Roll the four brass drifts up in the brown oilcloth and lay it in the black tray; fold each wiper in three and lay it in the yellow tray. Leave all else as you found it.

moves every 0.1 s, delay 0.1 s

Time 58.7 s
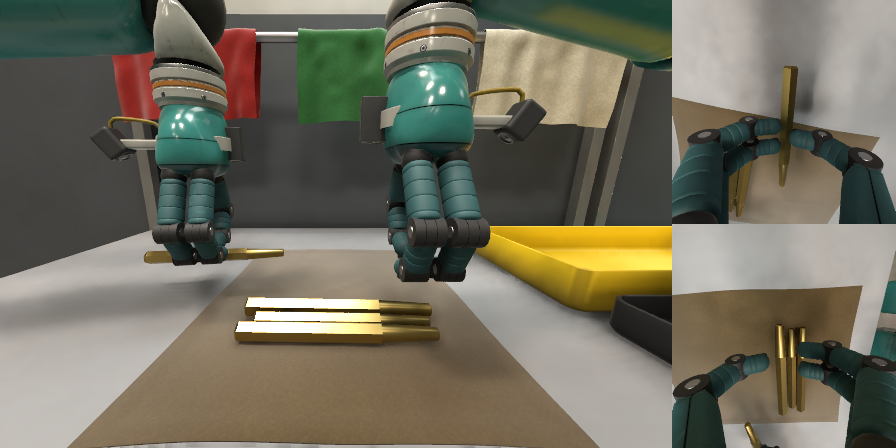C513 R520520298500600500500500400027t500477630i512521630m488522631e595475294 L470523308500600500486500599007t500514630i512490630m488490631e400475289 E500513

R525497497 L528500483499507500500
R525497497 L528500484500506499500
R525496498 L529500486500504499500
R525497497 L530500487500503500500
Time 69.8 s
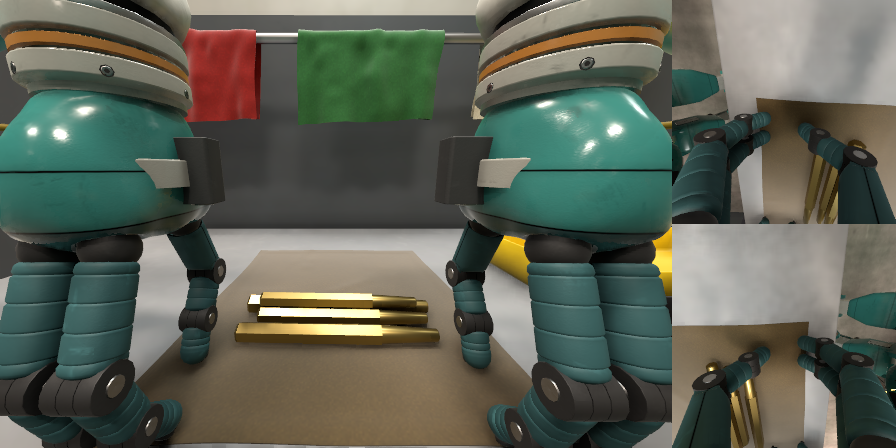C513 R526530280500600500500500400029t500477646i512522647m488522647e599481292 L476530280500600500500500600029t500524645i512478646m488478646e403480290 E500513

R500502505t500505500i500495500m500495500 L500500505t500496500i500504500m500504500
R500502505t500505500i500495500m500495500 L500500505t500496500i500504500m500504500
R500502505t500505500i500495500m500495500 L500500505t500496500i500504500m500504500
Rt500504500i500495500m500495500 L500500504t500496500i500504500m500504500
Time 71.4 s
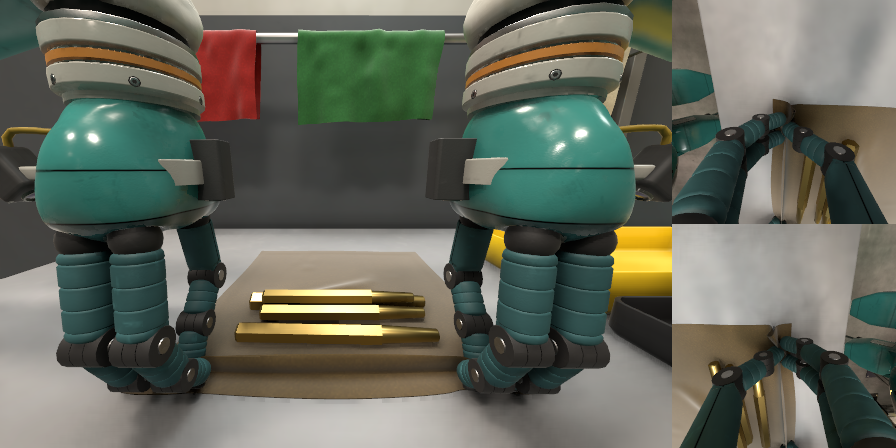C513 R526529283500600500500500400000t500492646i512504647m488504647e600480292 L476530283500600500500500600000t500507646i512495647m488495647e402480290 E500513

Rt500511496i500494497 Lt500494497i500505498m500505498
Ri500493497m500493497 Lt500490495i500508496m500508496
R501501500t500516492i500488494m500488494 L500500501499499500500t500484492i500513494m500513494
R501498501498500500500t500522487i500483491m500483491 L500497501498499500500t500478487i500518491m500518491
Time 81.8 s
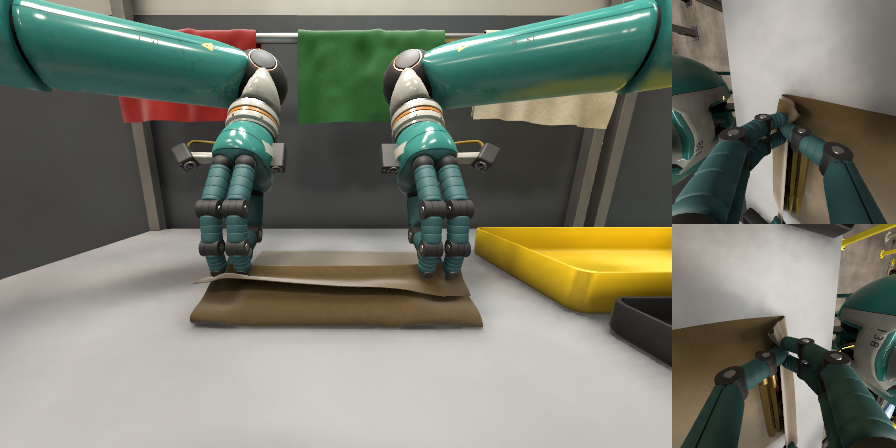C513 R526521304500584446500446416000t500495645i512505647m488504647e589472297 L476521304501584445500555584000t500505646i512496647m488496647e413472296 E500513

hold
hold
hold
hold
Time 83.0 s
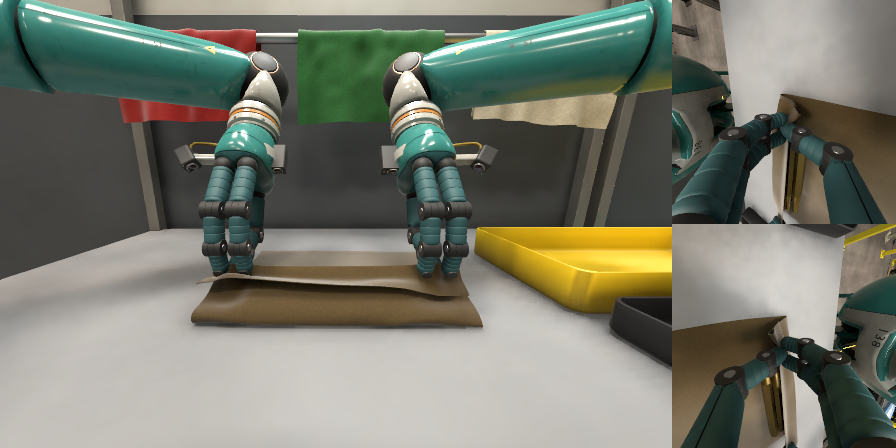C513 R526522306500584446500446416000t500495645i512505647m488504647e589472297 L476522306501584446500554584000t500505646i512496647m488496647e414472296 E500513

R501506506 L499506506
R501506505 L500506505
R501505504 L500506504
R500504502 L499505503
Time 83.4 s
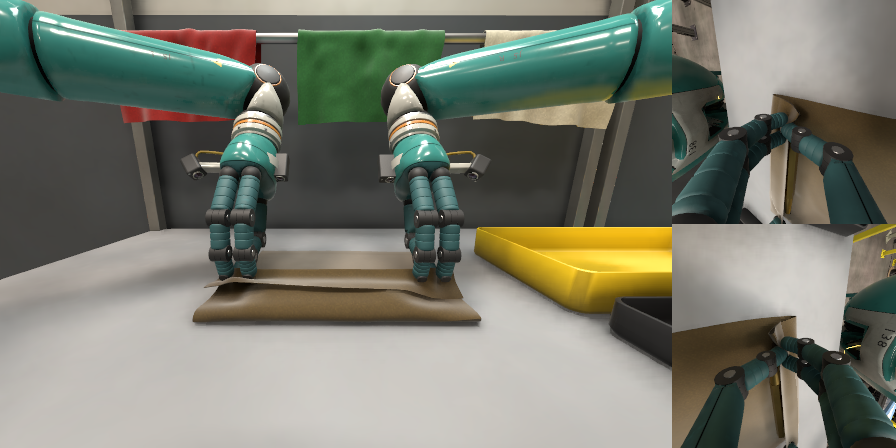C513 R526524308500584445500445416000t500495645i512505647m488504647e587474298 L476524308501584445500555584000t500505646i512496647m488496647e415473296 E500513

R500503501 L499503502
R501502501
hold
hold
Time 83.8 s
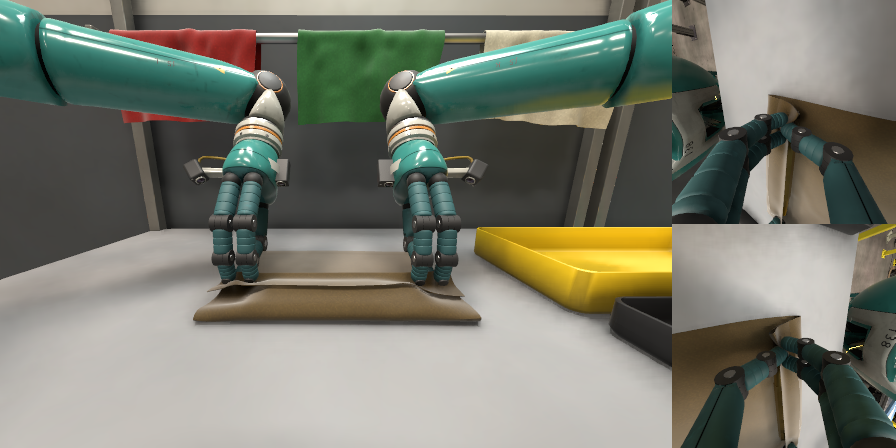C513 R526525309500584446500446416000t500495645i512505647m488504647e587474298 L476525309501584445500555584000t500505646i512496647m488496647e416474297 E500513

hold
R500500500502500500500t500520489i500484492 L499500500502500500500t500479488i500517491m500517492
R500500501503500500500t500512493i500491495m500492495 L500500501503500500500t500487493i500509495m500509495
R501499501504500500500t500497498i500504498m500504498 L500499501504500500500t500502497i500496498m500496498
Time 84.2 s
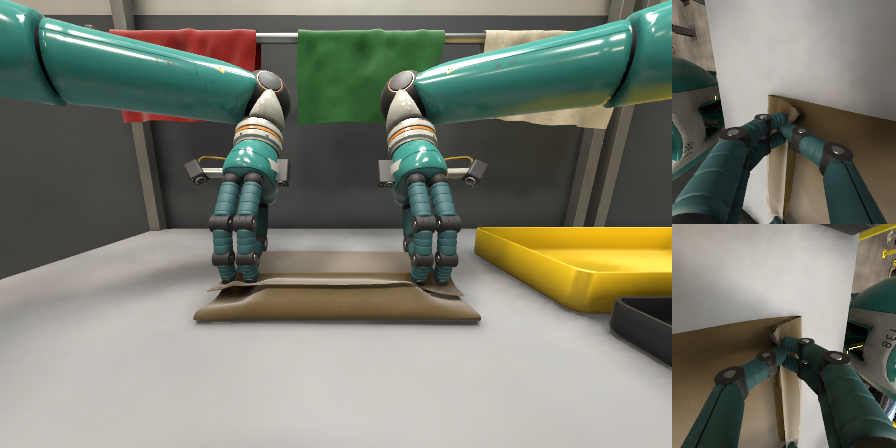C513 R526525309500585447500447415000t500495645i512505647m488504647e587474298 L476525309501585447500553585000t500506646i512496647m488496647e415473296 E500513

R501499502504500500500t500488500i500511500m500512500 L500499502504500500500t500512500i500488500m500488500
R500499502504500500500t500486501i500512500m500513500 L499499502504500500500t500514500i500487500m500486500
R500499501504500500500i500510501m500511501 L500499501504500500500i500489501
Rt500496501i500504501m500505501 Lt500504500i500495500m500495500
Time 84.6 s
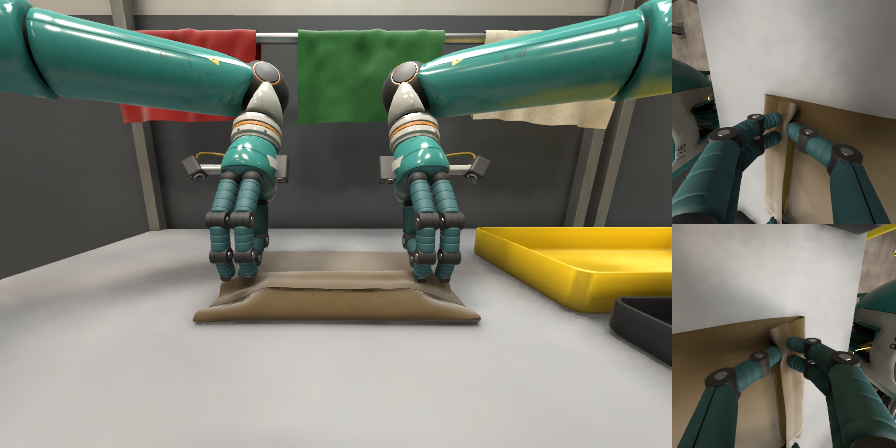C513 R526525310500587451500451413010t500486645i512513646m488513646e588473297 L476525310501587451500549587010t500514645i512487646m488487646e414472296 E500513

Rm500501500 Li500499500
hold
R499500500 Lm500501500
hold
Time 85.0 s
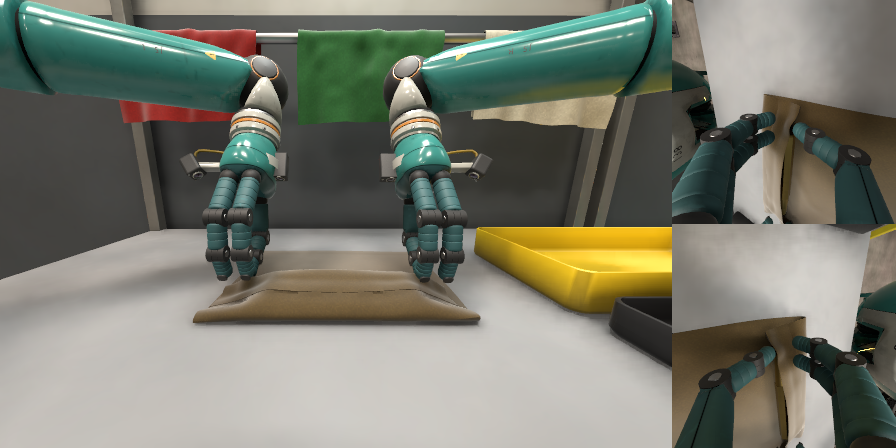C513 R526525310500588453500453412019t500482646i512517647m488517646e589472297 L476525310501588453500547588019t500519645i512483646m488482646e414472296 E500513

hold
hold
hold
R501496500 L499496500
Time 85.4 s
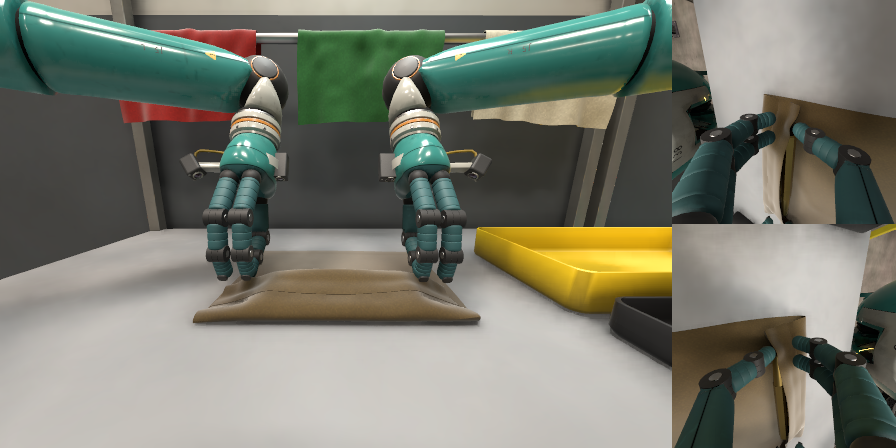C513 R526525310500588453500453412018t500482646i512517647m488517646e589472297 L476525310501588453500547588018t500519645i512483646m488483646e414472296 E500513

R502493499 L498492499
R503491497 L497491497
R504492493 L496493493
R504495489 L496495489
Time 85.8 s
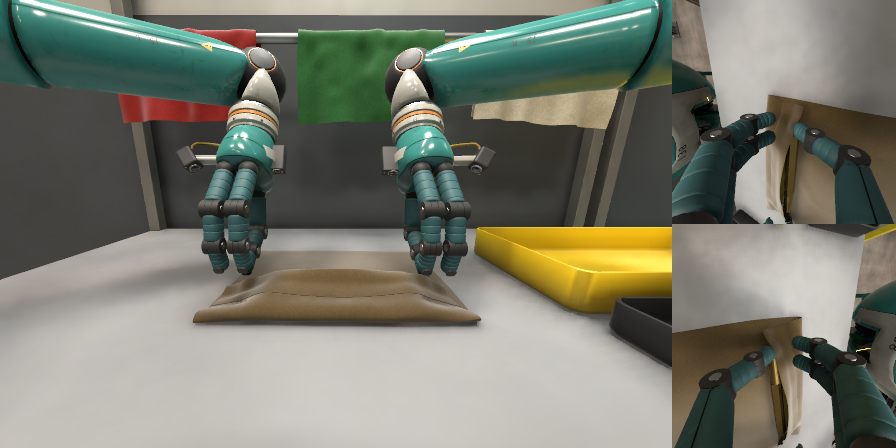C513 R527522309500588453500453412018t500482646i512517647m488517646e591471296 L475522309501588453500547588018t500519645i512483646m488483646e412470295 E500513

R503500486 L497499485
R501505486 L498505486
R501508489 L498509490
R501510493 L499511494
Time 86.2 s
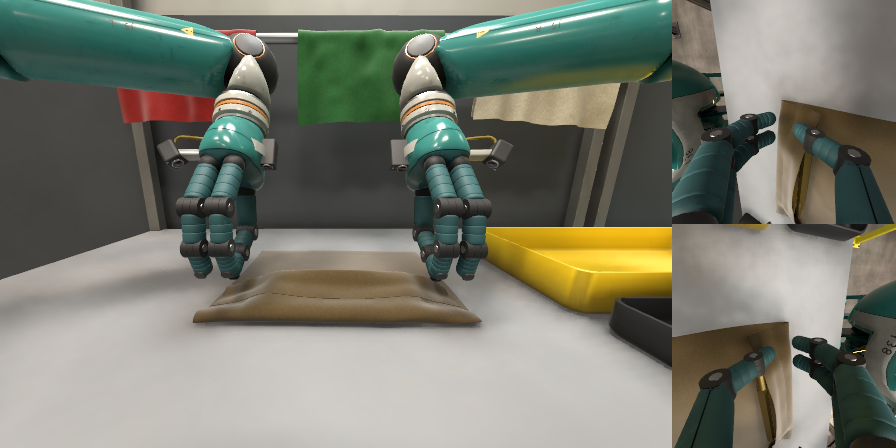C513 R528522304500588453500453412018t500482646i512517647m488517646e593471295 L474522304501588453500547588018t500519645i512483646m488483646e409470294 E500513

R500511497 L500512497
R500510499 L500510499
R500507500 L500507500
R500503500
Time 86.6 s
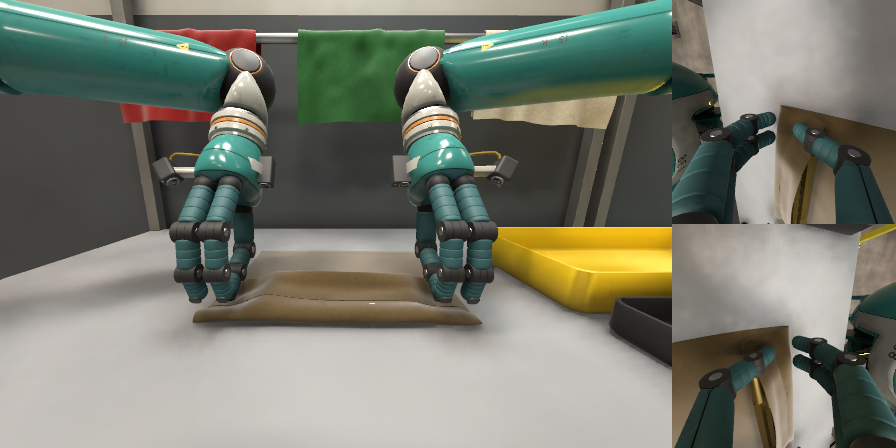C513 R528527302500588453500453412018t500482646i512517647m488517646e594473295 L474527302501588453500547588018t500519645i512483646m488483646e408473294 E500513

L500501500
hold
Lt500500501
hold
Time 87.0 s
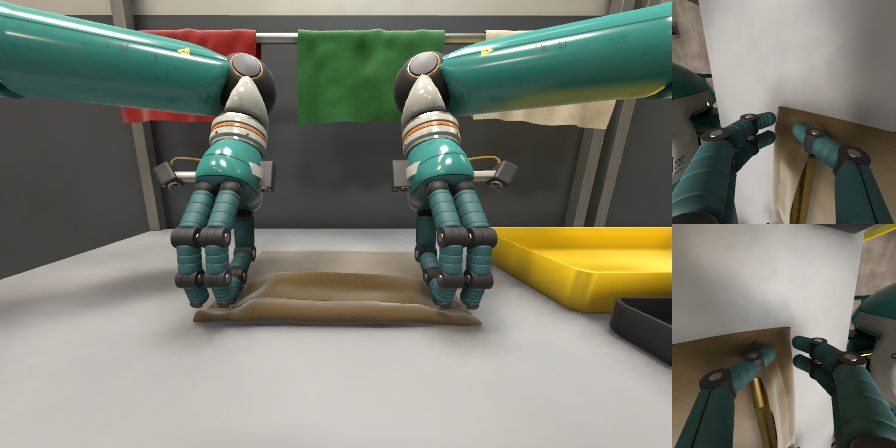C513 R528527302500588453500453412018t500482646i512517647m488517646e594474295 L474528302501588453500547588018t500518645i512483646m488483646e408473294 E500513

hold
hold
Rt500500499
hold
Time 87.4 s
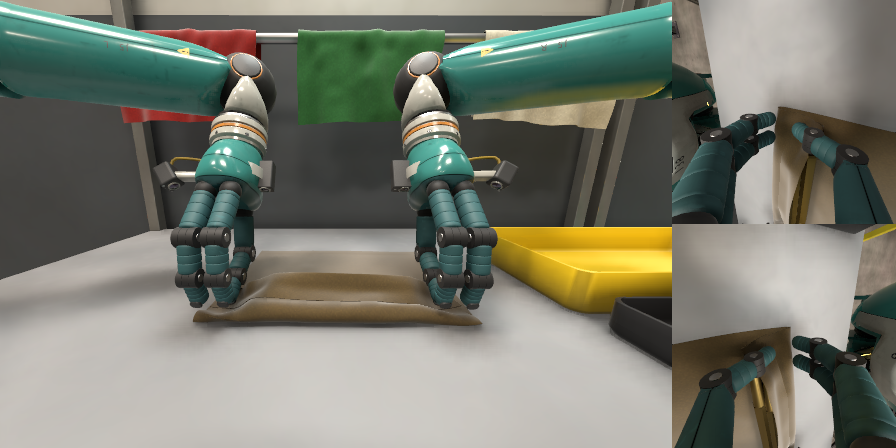C513 R528527302500588453500453412018t500482646i512517647m488517646e594474295 L474528302501588453500547588017t500518645i512483646m488483646e408473294 E500513

hold
hold
Rt500500501
hold
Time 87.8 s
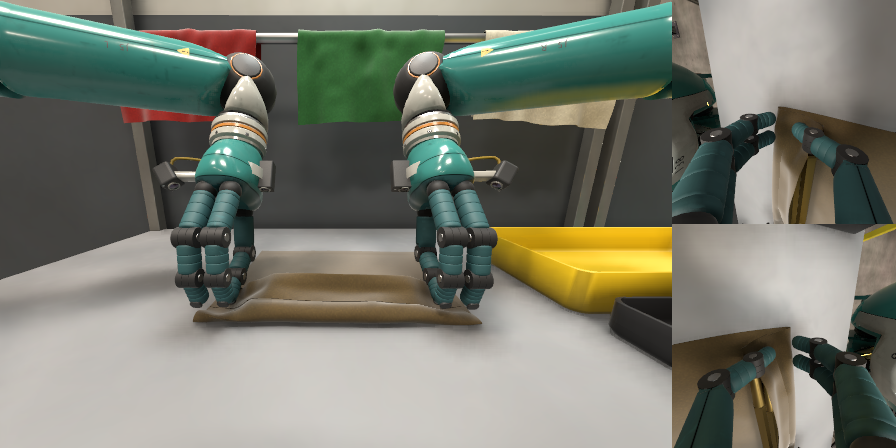C513 R528527302500588453500453412018t500482645i512517647m488517646e594474295 L474528302501588453500547588017t500518646i512483646m488483646e408473294 E500513

hold
hold
Lt500501500
hold
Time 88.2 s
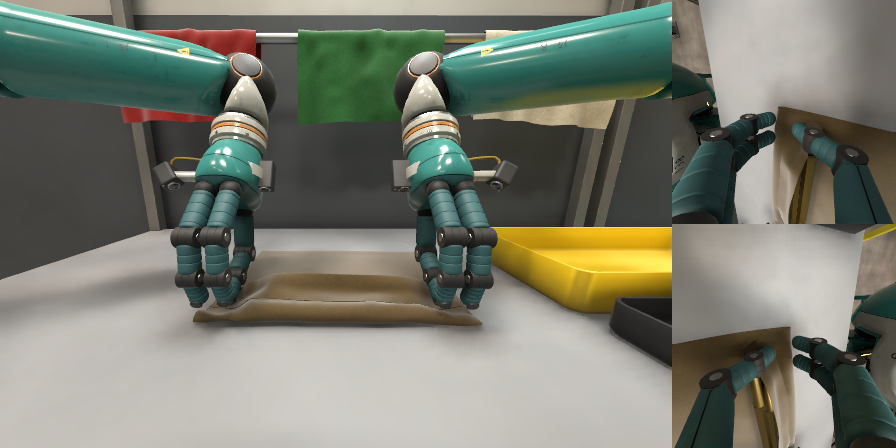C513 R528527302500588453500453412018t500482646i512517647m488517646e594474295 L474528302501588453500547588017t500518646i512483646m488483646e408473294 E500513

hold
R500500502 L500501501
R500500503 L500501503
R500501505 L500501506t500502501
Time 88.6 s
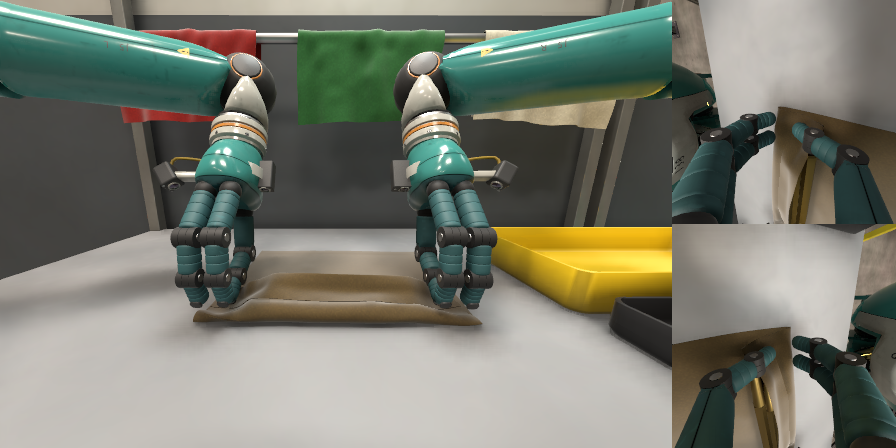C513 R528527302500588453500453412018t500482646i512517647m488517646e594474295 L474528302501588453500547588017t500518645i512483646m488483646e408473294 E500513

R500501507 L500500507
R500500508 L500500508
R500500508t500499500 L499501508
R500500508 L499501508
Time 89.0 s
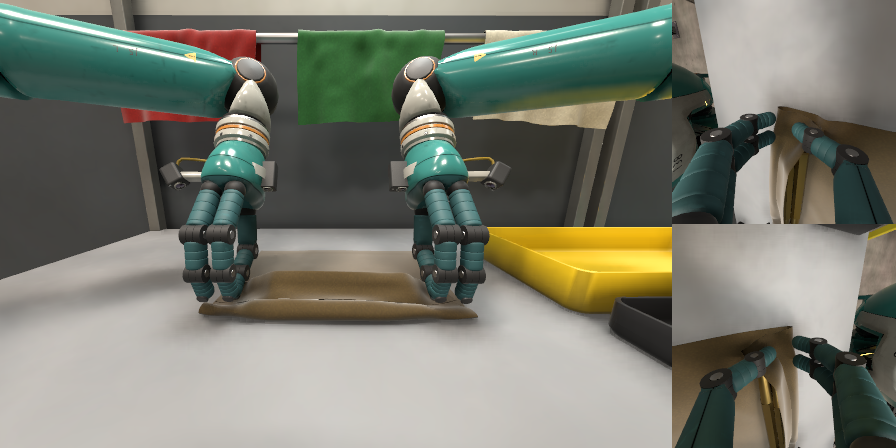C513 R528527305500588453500453412017t500483646i512517647m488517646e593474296 L474528305501588453500547588017t500518645i512483646m488483646e410473294 E500513

R500501508 L500501508t500503501
R500501508 L500501507
R501500506 L500501506
R501500505 L499501505t500504501
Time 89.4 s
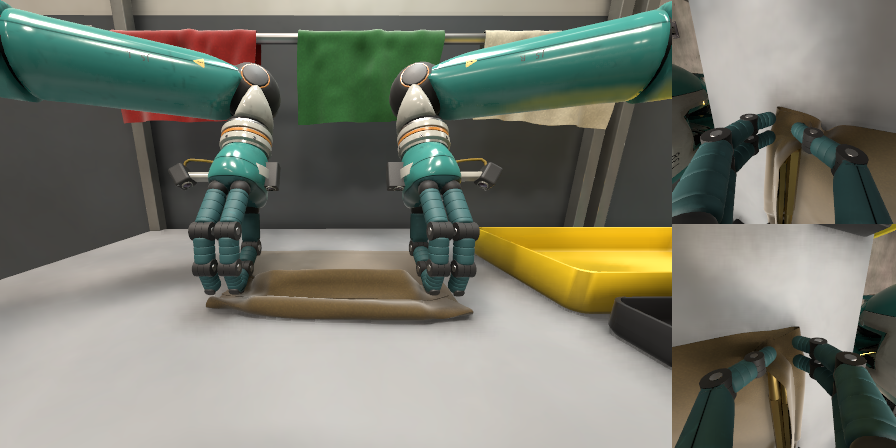C513 R528527309500588453500453412017t500483645i512517647m488517646e591474296 L473528308501588453500547588017t500517645i512483646m488483646e411473295 E500513

R500500504 L499501504
Rt500498500
hold
Rt500499500 Lt500505501
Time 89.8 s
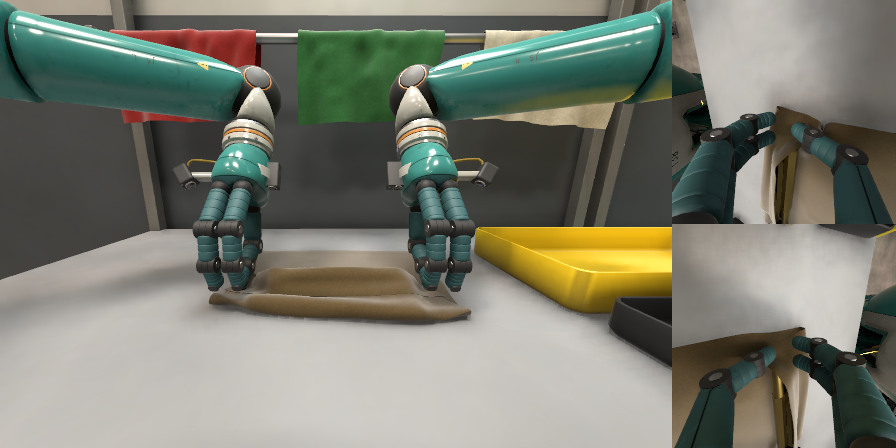C513 R528527310500588453500453412018t500482645i512517647m488517646e590474297 L473528310501588453500547588017t500517645i512483646m488483646e412473295 E500513

hold
hold
hold
hold
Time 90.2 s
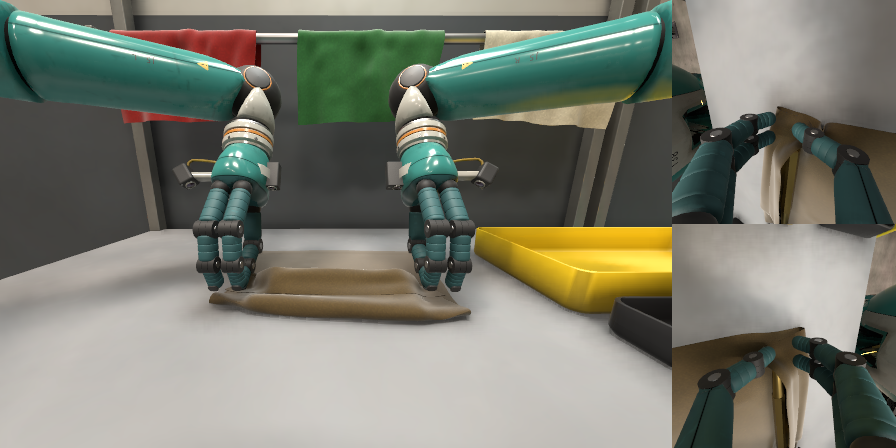C513 R528527310500588453500453412018t500482645i512517647m488517646e590474297 L473528310501588453500547588018t500518645i512483646m488483646e412473295 E500513

R500501500 L500501498
R500501499t500500501 L500501496
R501501497 L499501494
R501501496t500499501 L499501491
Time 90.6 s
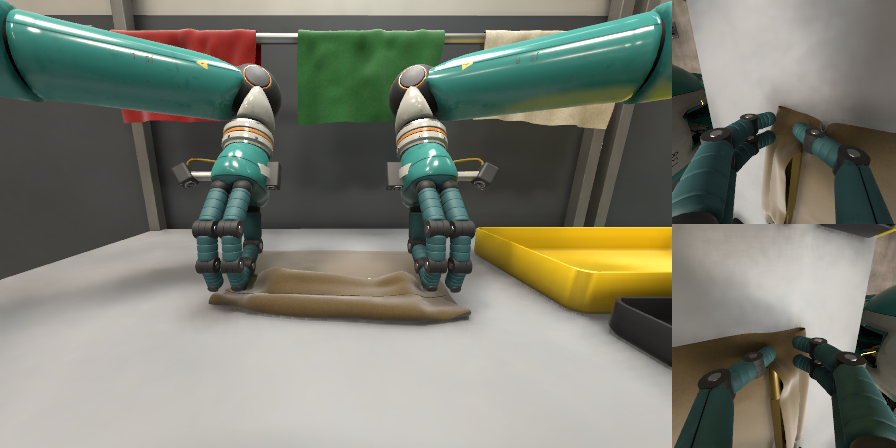C513 R528527310500588453500453412018t500482645i512517647m488517646e591474296 L474528309501588453500547588018t500519645i512483646m488483646e411473295 E500513

R500501496 L499501490t500504502
R500501496 L500501490t500503502
R500501496t500498501 L500502491
R500501497 L499502492
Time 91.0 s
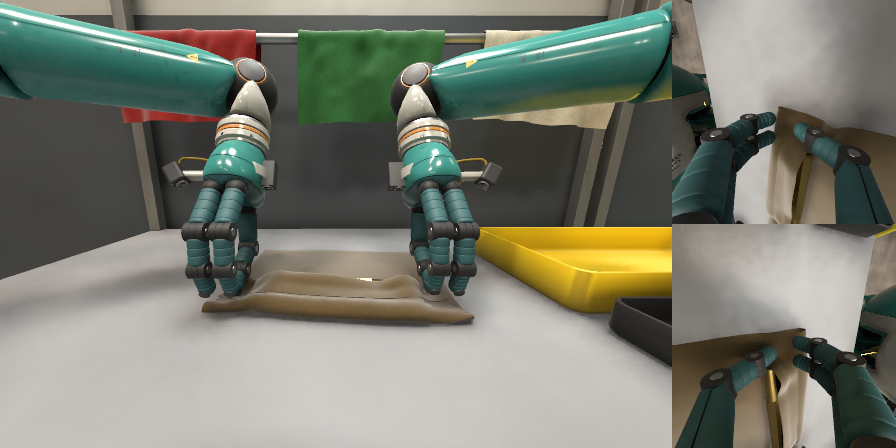C513 R528528308500588453500453412017t500483645i512517647m488517646e592474296 L473527306501588453500547588019t500519646i512483646m488483646e410473294 E500513

R500501498t500497501 L499502494t500503501
R500501498 L500502495t500503501
hold
hold
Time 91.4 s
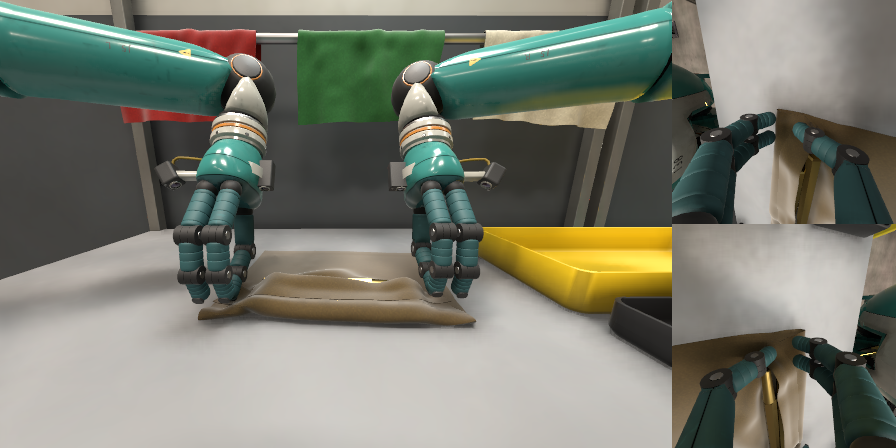C513 R528528307500588453500453412017t500483646i512517647m488517646e592474296 L473528303501588453500547588018t500519646i512483646m488483646e408473294 E500513

hold
R500494500501500500500t500492500i500505499m500504500 L499494499501500500500t500508500i500495500m500495500
R500487500503500500500t500489500i500506499m500506500 L499486500503500500500t500510500i500494500m500494500
R500480502507500500500t500492500i500505500 L500479504507500500500t500507500
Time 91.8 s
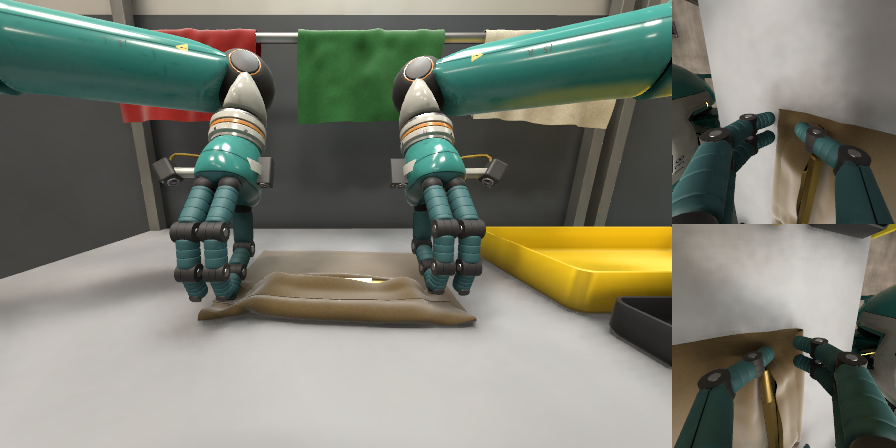C513 R528526307500589454500454411023t500478646i512519647m488519646e592473296 L473526303501589454500546589025t500523646i512481646m488481646e408473293 E500513

R500479505510500500500t500499499 L501479510510500500500t500500499
R498483514511500500500 L502484519512500500500
R497491523512500500500t500502500i500501500 L503491526511500500500
R497495528512500500500 L504495530510500500500t500498500
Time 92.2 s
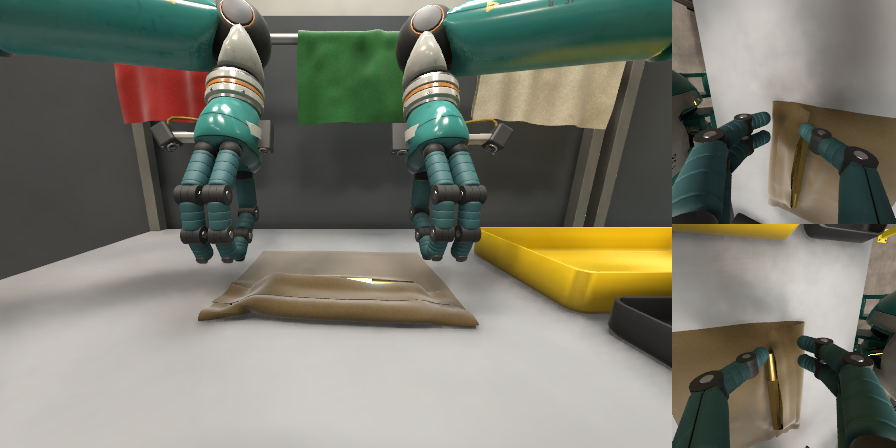C513 R528518312500595468500468405031t500475645i512522647m488523646e594468295 L473518309500595468500532595031t500525645i512477646m488477646e407467293 E500513

R498498529511500500500 L504498531510500500500
R497500528511500500500t500501500 L503500531510500500500
R497503528511500500500 L503502530510500500500
R498507527510499500500 L503506529510500500500
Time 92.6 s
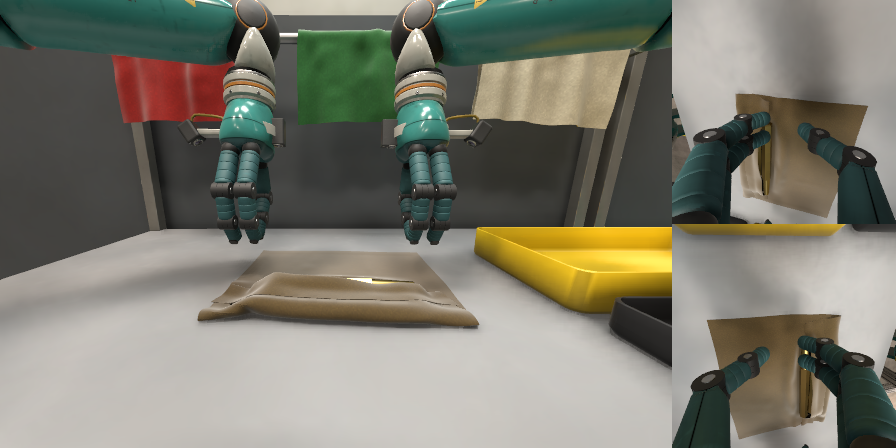C513 R527518324500599484500484401030t500476645i512523647m488523646e592465296 L475518323500598482500518598030t500524645i512477646m488477646e411465295 E500513

R498511526509500500500 L502510528510500500500
R498513522508500500500 L502513525509500500500
R498513518507500500500 L502513520508500500500
R499510514505500500500 L501511514506500500500
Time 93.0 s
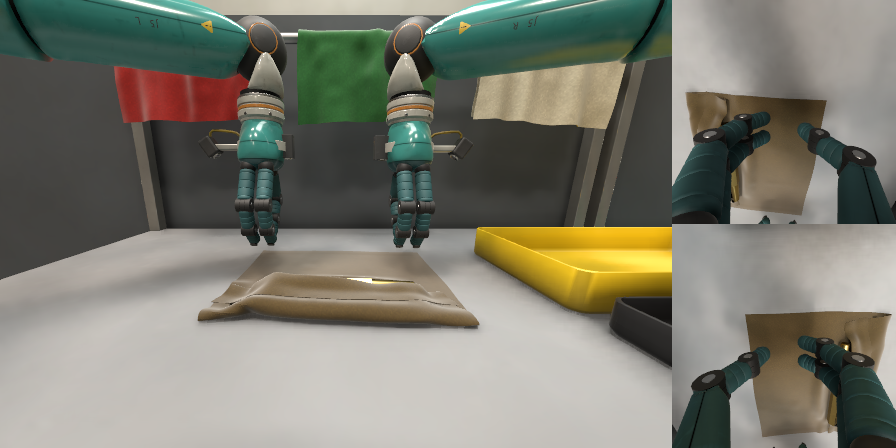C513 R526522335500600496500496400030t500476645i512523647m488523646e589466297 L476522335500600495499505600030t500524645i512477646m488477646e414466296 E500513

R500507510503500500500 L500508510
R500504505 L500504505502500500500
hold
hold
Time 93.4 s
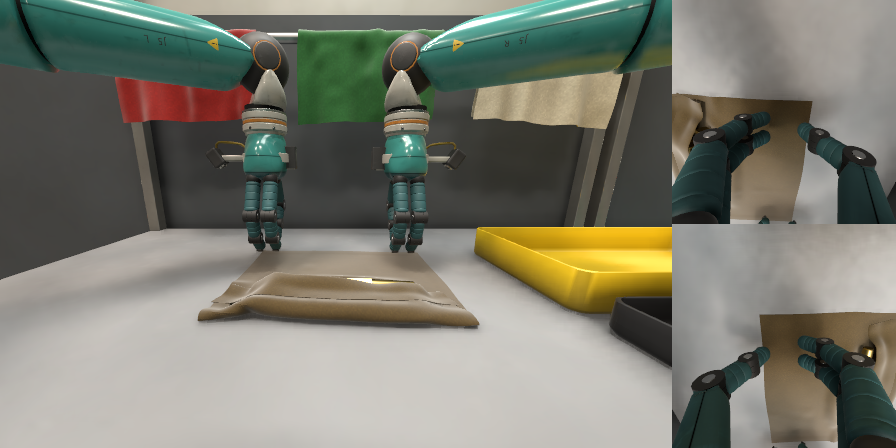C513 R526525339500600500500500400030t500476645i512523647m488523646e588468297 L476525338500600500500500600030t500524645i512477646m488477646e415468296 E500513

L500500500
L500501500
R500503500 L500504501
R501506500 L500507501
R501508500 L501508501
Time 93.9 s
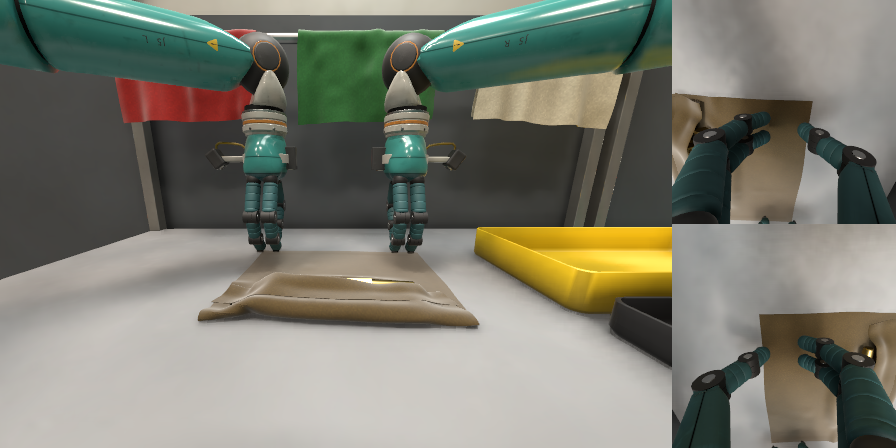C513 R526525338500600500500500400030t500476645i512523647m488523646e588468297 L476526338500600500500500600030t500524645i512477646m488477646e415468296 E500513

R501508500 L501507500
R501508500 L500508500
R501507500 L500508501
R501504500
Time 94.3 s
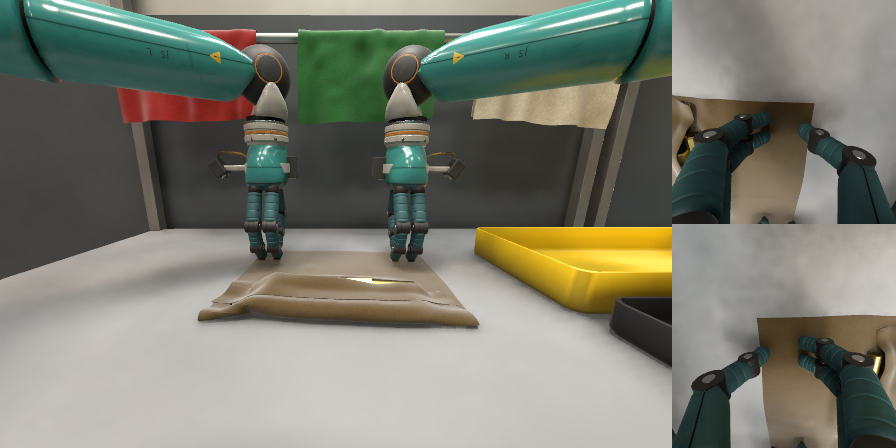C513 R526529338500600500500500400030t500476645i512523647m488523646e588470297 L476529339500600500500500600030t500524645i512477646m488477646e415470296 E500513

hold
hold
R500502499t500504500i500496500m500496500 L500501499t500496500i500503500m500503500
R500502497t500505500i500495500 L500501497i500504500m500504500
R500501495m500496500 L500501495t500495500i500504500
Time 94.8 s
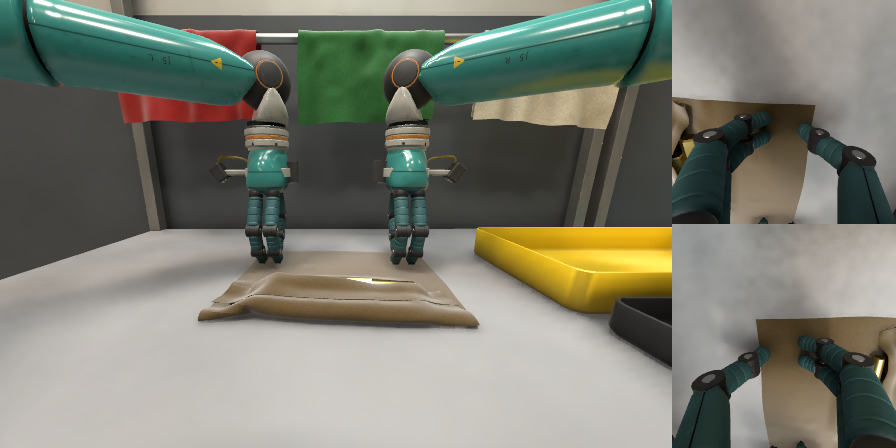C513 R526530338500600500500500400029t500477645i512522646m488522646e589470297 L476530339500600500500500600028t500523645i512478646m488478646e415470296 E500513

R500501495t500504500i500496500m500496500 L500501495t500496500i500504500m500504500
R500501495t500504500i500496500m500496500 L500501495t500496500i500504500m500504500
R501501495t500504500i500496500m500496500 L500501495t500496500
R501501496t500504500i500496500m500496500 L500501496t500496501i500504501m500504501
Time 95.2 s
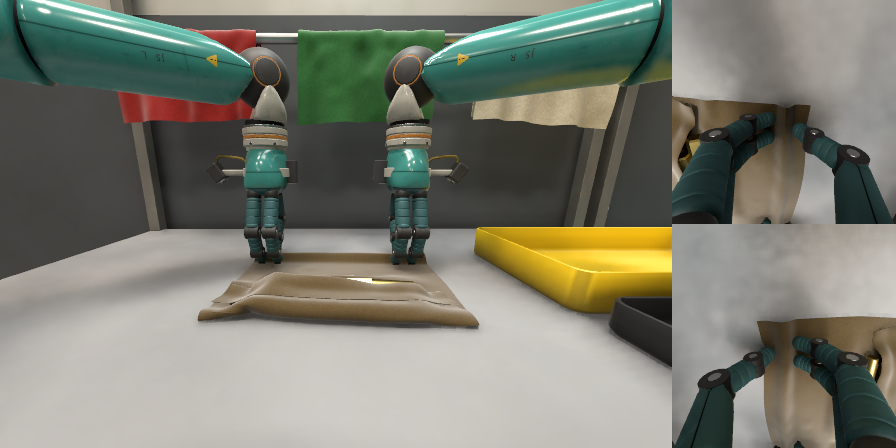C513 R526530336500600500500500400017t500482645i512517646m488517646e590470297 L476530337500600500500500600017t500517645i512483646m488483646e414470296 E500513

R500501497t500504500i500496500m500496500 Lt500496501m500504501
Rt500504500i500496500m500496500 L500501499t500496500i500504500m500504500
Rt500504500i500496500m500496500 Lt500495500i500505500m500505500
Rt500504500i500496500m500496500 Lt500495500i500505500m500505500
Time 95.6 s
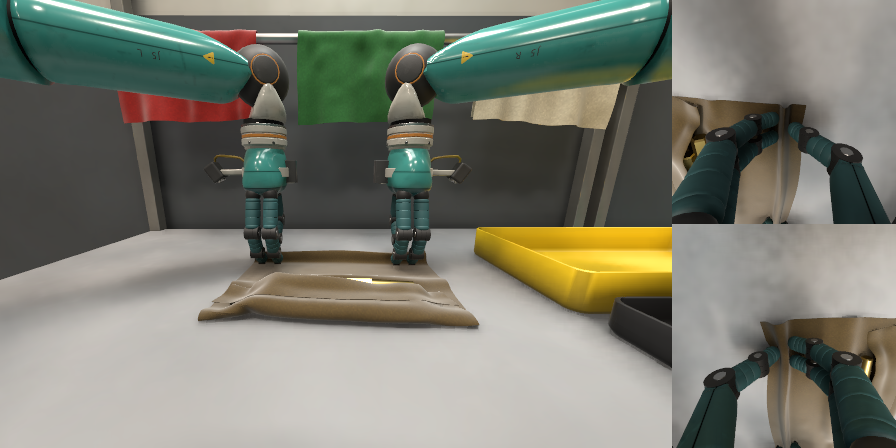C513 R526530335500600500500500400008t500487645i512512646m488513646e590470297 L476530336500600500499500600008t500512646i512487647m488487647e413470296 E500513

Ri500496500m500496500 Lt500495500i500505500m500505500
Rt500503500i500496500m500496500 Lt500495500i500505500m500505500
Rt500504500i500496500m500496500 Lt500495500i500505500m500505500
Ri500495500m500495500 Lt500495500i500505500m500505500
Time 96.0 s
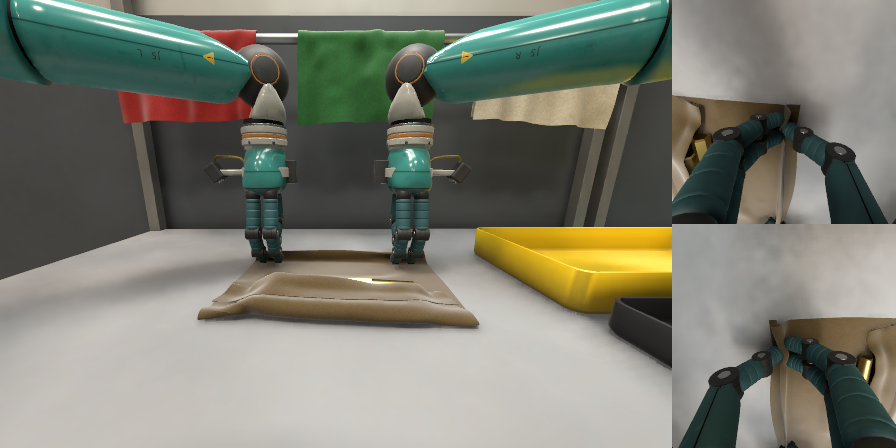C513 R526530335500600500500500400000t500491645i512508647m488509647e590470297 L476530336500600500499500600000t500506646i512493647m488493647e413470296 E500513

Rt500499500i500495500m500495500 Lt500499500i500506500m500506500
Rt500499500i500494500m500494500 Lt500497499i500503499m500503499
Ri500494499m500493499 Lt500492496i500506497m500507497
Rt500504499i500498499m500497499 Lt500488495i500508496m500509496
